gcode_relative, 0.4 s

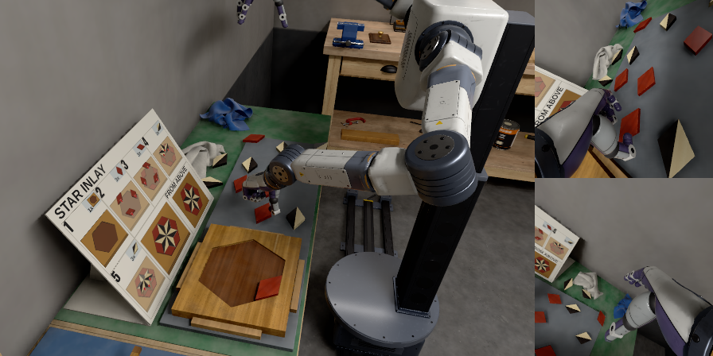R 516 70 444, 0 0 -100, 100 0 0, 96, tips 15 -12 123, 21 106 124, 4 106 125, -13 107 122, -28 104 102. L 446 333 40, 0 0 -100, -75 67 0, 29, tips 16 -16 107, 16 -78 108, 6 -43 74, -10 -40 66, -21 -39 59. Camera 305 1139 711, 13 -80 -58, -98 -19 4

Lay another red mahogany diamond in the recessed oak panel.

T2 G91 G1 X-0.2 Y1.7 Z-26.0 A0.0 B0.1 C1.0 S29.8
